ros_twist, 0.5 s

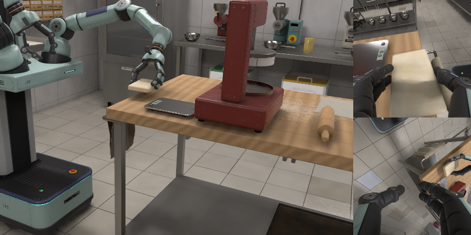R 499 -371 1107, 41 28 -87, 47 75 47, 36, tips 0 -30 176, 15 28 178, -15 28 178. L 747 4 944, 4 -68 -73, -100 3 -8, 98, tips 0 63 177, 15 -56 179, -15 -60 178. Camera 1608 -1515 1384, -39 86 -33, 90 43 5

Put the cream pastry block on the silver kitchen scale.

right_twist: {linear: {x: 0.000, y: 0.000, z: 0.000}, angular: {x: 0.00, y: 0.00, z: 0.00}}
right_gripper: {position: 0.036}
right_thumb: {thumb_x: 0.000, thumb_y: 0.000, thumb_z: 0.000}
right_index: {index_x: 0.000, index_y: 0.000, index_z: 0.000}
right_middle: {middle_x: 0.000, middle_y: 0.000, middle_z: 0.000}
left_twist: {linear: {x: 0.025, y: -0.014, z: 0.003}, angular: {x: -0.02, y: -0.02, z: 0.18}}
left_gripper: {position: 0.078}
left_thumb: {thumb_x: 0.000, thumb_y: -0.006, thumb_z: 0.000}
left_index: {index_x: 0.000, index_y: 0.000, index_z: 0.000}
left_middle: {middle_x: 0.000, middle_y: 0.005, middle_z: -0.001}
